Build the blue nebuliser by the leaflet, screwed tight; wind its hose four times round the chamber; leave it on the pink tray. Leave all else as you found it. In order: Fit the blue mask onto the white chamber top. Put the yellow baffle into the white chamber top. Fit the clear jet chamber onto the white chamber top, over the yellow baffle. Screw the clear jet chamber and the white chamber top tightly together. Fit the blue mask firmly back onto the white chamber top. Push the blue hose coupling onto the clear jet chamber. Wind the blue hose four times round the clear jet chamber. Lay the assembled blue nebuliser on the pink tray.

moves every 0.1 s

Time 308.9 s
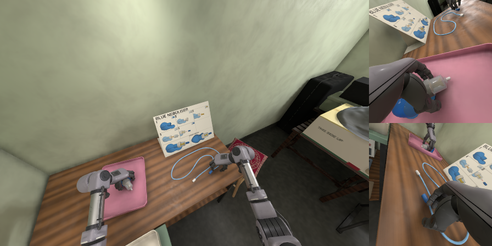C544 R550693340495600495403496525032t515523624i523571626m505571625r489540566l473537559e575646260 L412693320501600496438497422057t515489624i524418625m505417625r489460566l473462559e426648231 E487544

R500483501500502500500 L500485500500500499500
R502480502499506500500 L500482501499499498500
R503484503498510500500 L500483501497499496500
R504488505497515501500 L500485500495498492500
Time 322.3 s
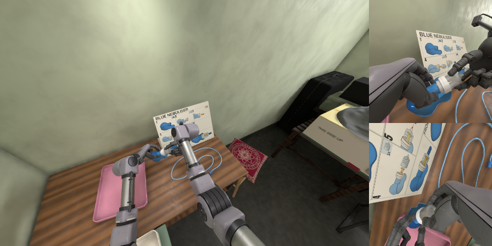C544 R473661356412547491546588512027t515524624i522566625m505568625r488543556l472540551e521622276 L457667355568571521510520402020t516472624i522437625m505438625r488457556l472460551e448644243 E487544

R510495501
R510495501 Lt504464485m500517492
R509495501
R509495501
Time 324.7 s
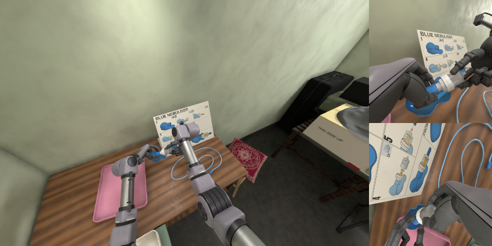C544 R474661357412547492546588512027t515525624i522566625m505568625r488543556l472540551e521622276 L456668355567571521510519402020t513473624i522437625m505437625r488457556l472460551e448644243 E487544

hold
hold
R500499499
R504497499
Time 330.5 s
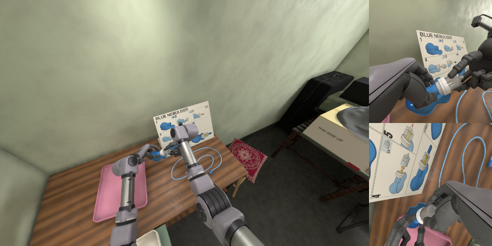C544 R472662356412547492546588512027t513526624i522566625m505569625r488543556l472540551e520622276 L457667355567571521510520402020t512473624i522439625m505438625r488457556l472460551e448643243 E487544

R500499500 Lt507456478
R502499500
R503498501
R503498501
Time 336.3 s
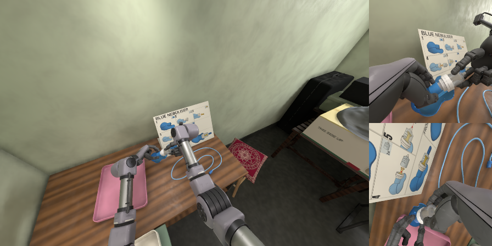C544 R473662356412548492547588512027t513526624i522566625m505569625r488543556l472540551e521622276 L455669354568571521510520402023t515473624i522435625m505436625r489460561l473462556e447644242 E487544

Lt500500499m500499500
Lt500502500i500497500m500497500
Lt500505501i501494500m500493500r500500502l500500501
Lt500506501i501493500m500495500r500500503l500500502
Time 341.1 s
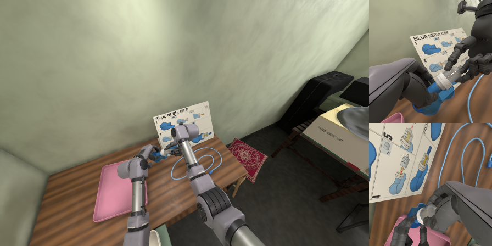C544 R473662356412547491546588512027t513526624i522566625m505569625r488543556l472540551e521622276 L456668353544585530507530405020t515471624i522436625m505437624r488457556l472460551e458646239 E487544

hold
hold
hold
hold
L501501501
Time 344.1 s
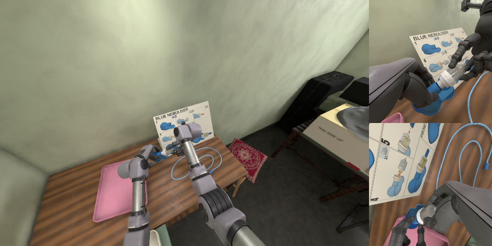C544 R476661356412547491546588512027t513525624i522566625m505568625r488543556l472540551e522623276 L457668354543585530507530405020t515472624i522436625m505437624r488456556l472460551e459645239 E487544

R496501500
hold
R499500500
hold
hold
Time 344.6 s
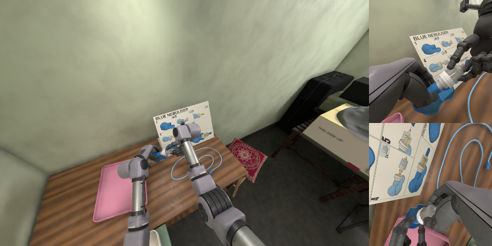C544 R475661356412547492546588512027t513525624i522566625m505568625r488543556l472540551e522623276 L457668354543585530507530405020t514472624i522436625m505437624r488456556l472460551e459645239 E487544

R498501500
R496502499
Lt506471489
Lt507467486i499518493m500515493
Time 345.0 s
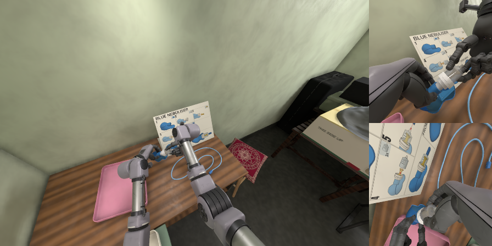C544 R474662356412547491546588512027t513525624i522566625m505568625r488543556l472540551e521623276 L457668354543585530507530405018t513470623i522437625m505438624r488456556l472460551e458645239 E487544

Lt508465484i498520492m500516492
Lt507462481i498522491m500518491
Lt506466484i498520492m500516492r500500499
R499501501 Lt505473490i499516494m500513494
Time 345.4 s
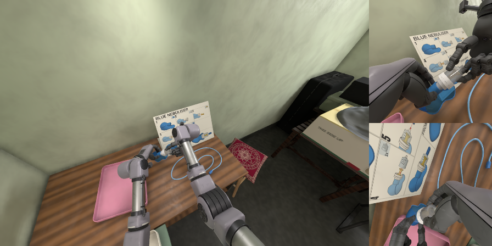C544 R474662356412547492546588512027t513525624i522566625m505568625r488543556l472540551e521623276 L457668354543585530507530405016t514469623i522437625m505438624r488457556l472460551e459645239 E487544

R499502502 Lt506475490i499515494
R498502502 Lt506472489i499516494m500513493
R497502501 Lt506468486i499518493m500515492
R496502500 Lt504475490i499515494m500512494
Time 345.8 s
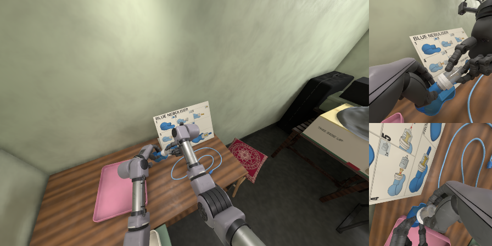C544 R474663357412548491546588512027t513526624i522566625m505568625r488543556l472540551e521622276 L457668354543585530507530405009t517464622i522440624m505441623r488457555l472460551e459645239 E487544

R495501500 Lt503480492i499516494m500512495r500500501
Lt500488495i499513496m500502501r500501501
Lm500502501l500500501
Lt501486494i499514495m500502500r500501501
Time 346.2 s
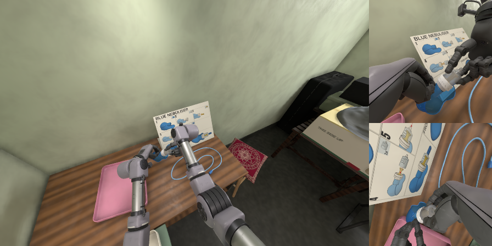C544 R473664357413548492547587512027t513525624i522566625m505568625r488543556l472540551e521621276 L456668354543585530507530405000t517451618i521444624m505450620r488457556l472460551e458645239 E487544

Lt501488494i499512495m500503499
Lm500503498r500500501
Lt501495498i500504499m500504498
Lt499512505i501487503m500509485r500501502l500501501
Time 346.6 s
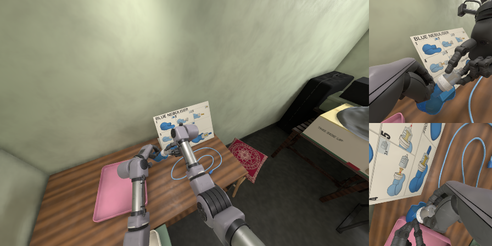C544 R473664357413548492547587512026t513525624i522566625m505568625r488543556l472540551e521621276 L456668354543585530508530405000t517451618i521443624m505450620r488458557l472460552e458645239 E487544

Lt496538509i503466504m500511468r500502504l500501503
Lt495553506i504457501m500506463r500501505l500502505
R497499499 Lt498545500i503466500m500499473r500501506l501502506
Lt502526497i502479496r500501505l500501505
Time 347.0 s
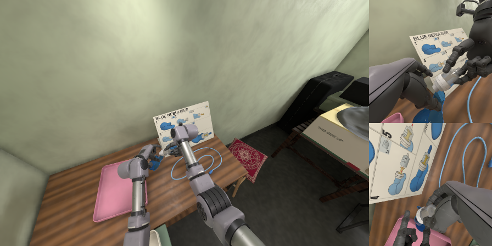C544 R472663357412548492546588512027t514525624i522566625m505568625r488543556l472540551e520621276 L457668354544585530507530405052t513498626i525404627m505459581r489459562l473462557e459645239 E487544

Lt502514497
Lm500498497
Lr500500501
hold
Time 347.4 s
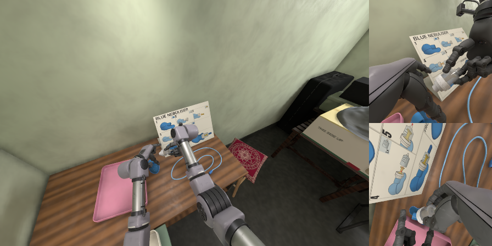C544 R472663357412547491546588512027t514525624i522566625m505568625r488543556l472540551e521621276 L457668354544585530507530405071t515512623i526396625m505457575r489460566l473462559e459645239 E487544

hold
hold
hold
R514494501500500501500 L495492487499499500500t500498500i500501500
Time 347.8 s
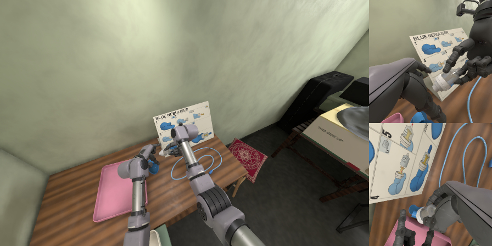C544 R472663357412547491546588512027t514525624i522566625m505568625r488543556l472540551e521621276 L457668354543585530507530405071t515512623i526396625m505457574r489460566l473462559e459645239 E487544

R526488502499501502500 L490484476497498499500t500495501i499504501
R530488500497503505500 L487486473493495497500t500492501i499507501
R523493499494504509500t505543480m500478490 L486494479489491495500t500491501i499510500
R515499498491507514500 L483502487485485492500t500490501i499511500
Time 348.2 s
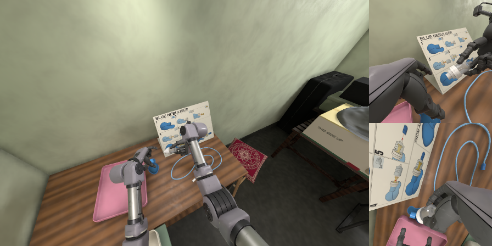C544 R482659357409541493540591507027t513526624i522566625m505568625r488543556l472540551e527626276 L452663344544586526515522404059t515504624i525404626m505457574r489460566l473462559e459648235 E487544

R511503496489509518500 L481508492481480490500t500489500i499510500
R509504494487510521500 L480512495479477490500t500489500i499510500
R508502494486509521500 L479513496479474491500t500489500i499510500
R510499493485508521500 L478511496481473492500t500490500i499510500
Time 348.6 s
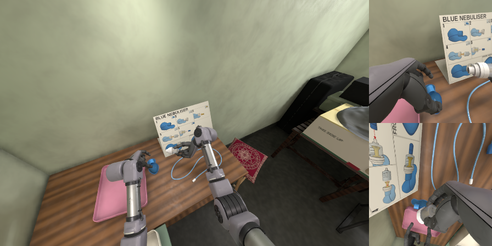C544 R485659355401515501515598487027t511526624i522566625m505569625r488543556l472540551e538633275 L444667341550585518546492411039t515491625i524417626m505457574r489460566l473462559e457647237 E487544

R511496492485508521500 L477510495483471493500t500489499i499510499m500500499r500500499l500500499
R513493490484508521500 L476510494485470495500t500502500i500501500m500500499r500499500l500501500
R514490489483507521500 L475509494486469496500t500502500i500499500m500500501r500499500l500500501
R516487489483505521500 L474507494488468498500t500502500i500500501m500500501r500500501l500500501
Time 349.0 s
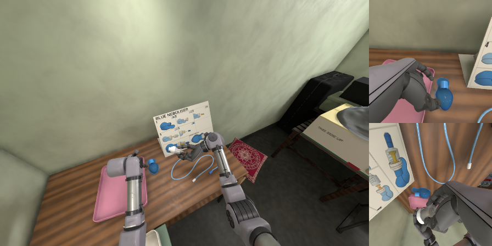C544 R490655352402487512484593466027t511526624i522566625m505569625r488543556l472540551e550639271 L434671339550584520575469442032t515487624i523423626m505457574r489459566l473463559e455645240 E487544

R517484488482504521500 L473506494489467499500t501483498i499517497m500500498r500500498l500499499
R519482486482503521500t509542480m500477489 L473504492491467501500t500499500i500501500m500500499r500501500l500500499
R520480485482502520500 L473503491492467502500t500501500
R523477484481500520500 L471501490494465504500i501491501m500500501r500500501l500500501
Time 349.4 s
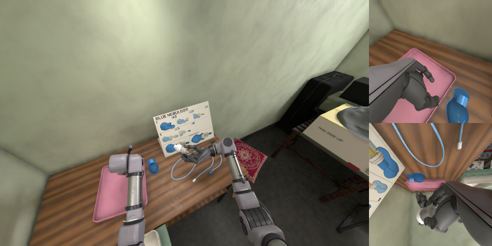C544 R498647346409465524458573446027t512526624i522566625m505569625r488543556l472540551e563644266 L422673336538588530592464487025t515482624i523427626m505457573r489460566l473462559e454643244 E487544

R523475484481498519500 L473499491496466505500m500500501
R525474482481497519500 L473497490498467507500
R526472481481496519500 L473496489499467508500
R527470480480495519500 L473495487500467509500
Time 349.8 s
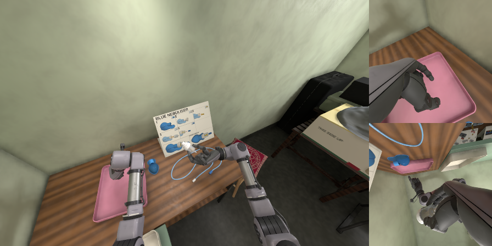C544 R508636340420450533444542429027t512526624i522566625m505569625r488543556l472540551e575646260 L410672333514591539590472532028t515483624i523424626m505457574r489460566l473462560e452640246 E487544

R526472481482494518500 L476494488501469510500
R517482488488496512500 L484495493501480507500
R507493496 L494498497501492503500
hold
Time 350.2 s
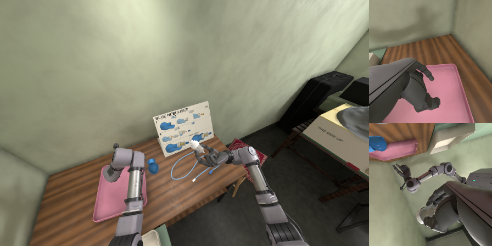C544 R515628335427444538443520420027t512526624i522566625m505569625r488543556l472540551e582646256 L403671329493591542579479557028t515483624i523424626m505457574r489460566l473462560e451639248 E487544

hold
R500500500500500501500 B500499499
B498495489
B495487471
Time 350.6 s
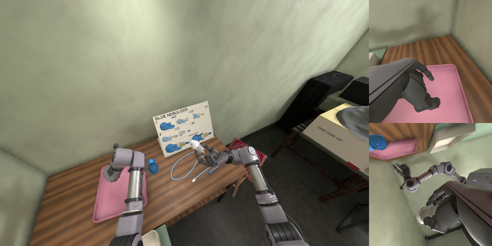C544 R516627335428443539442519420027t512526624i522566625m505569625r488543556l472540551e583646256 L403670330493590542580479557028t515483624i523424626m505457574r489460566l473462560e452639248 E487544

B491480454
L505502500 B489476445
Rt509543479 B489477446
B492483460
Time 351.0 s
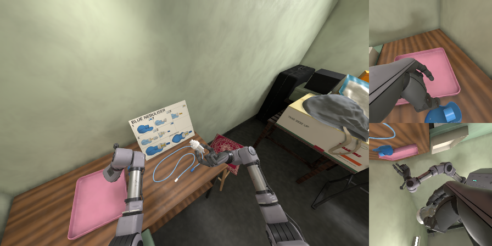C544 R522626334428443539442519421027t512526624i522566625m505569625r488543556l472540551e587645255 L409669330494591542580479556028t515483624i523424626m505457574r489460566l473462560e455637248 E487544

B497492481
hold
hold
hold
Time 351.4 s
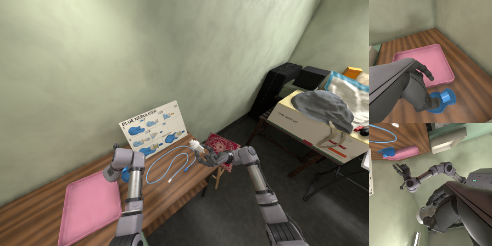C544 R516625334427443537444519420027t513526624i522566625m505568625r488543556l472540551e584644256 L403668328493590542579479558028t515483624i523424626m505457574r489460566l473462560e453637247 E487544

hold
hold
hold
hold
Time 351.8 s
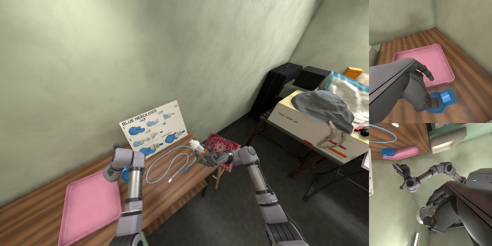C544 R517626334427443538444519420027t513526624i522566625m505568625r488543556l472540551e584644256 L404669328493590542579479558028t515483624i523424626m505457574r489460566l473462560e453637247 E487544

hold
L500513505
L500525510
L500531512
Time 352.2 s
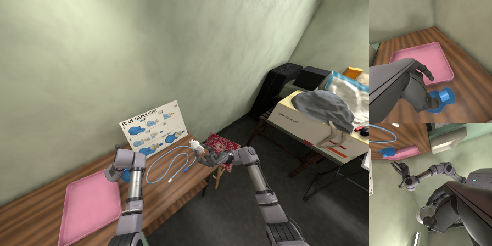C544 R517626334427443538444519420027t513526624i522566625m505568625r488543556l472540551e584644256 L404674330493591542579479558028t515483624i523424626m505457574r489460566l473462560e452636248 E487544

L500530512
L499527510
L499522509500500499500
L499518508
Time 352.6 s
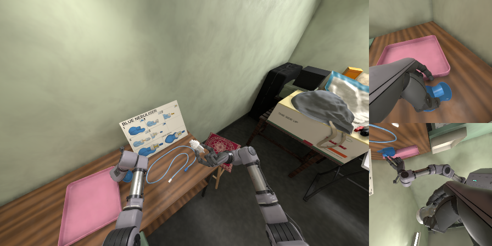C544 R517626334427443538444519420027t513526624i522566625m505568625r488543556l472540551e584644256 L403685334493591542579479558028t515483624i523424626m505457574r489460566l473462560e450633251 E487544

L500514507500500500500
L500509503
hold
hold
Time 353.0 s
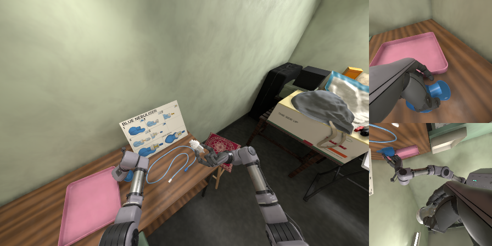C544 R517626334427443538444519420027t513526624i522566625m505568625r488543556l472540551e584644256 L403688336493591541579479558028t515483624i523424626m505457574r489460565l473462560e449630253 E487544

hold
L501501501496501497500r500500502
L501501502492502494500
Rt506543479 L500500504490503492500
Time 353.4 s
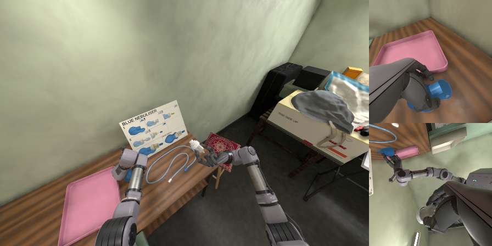C544 R517626334427443538444519420027t513526624i522566625m505568625r488543556l472540551e584644256 L404689336499594535579479558028t515483624i523424626m505457574r489460566l473462560e448626257 E487544

L500499503490503493500
L500498502493502495500
L500499500r500500499
hold
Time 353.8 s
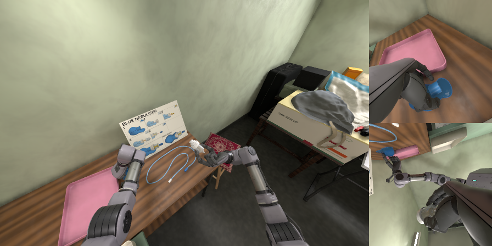C544 R517625334427443538444519420027t512526624i522566625m505569625r488543556l472540551e584644256 L404689337505596527579479558029t515484624i523424626m505457574r489460566l473462560e445616263 E487544

hold
hold
hold
hold
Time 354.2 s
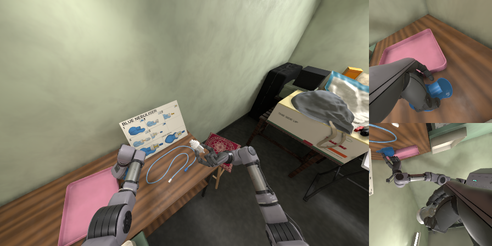C544 R517626334427443538444519420027t512526624i522566625m505569625r488543556l472540551e584644256 L404689337505596527579479558029t515484624i523424626m505457574r489460566l473462560e445617263 E487544

L499499501
hold
Rt509543479
hold
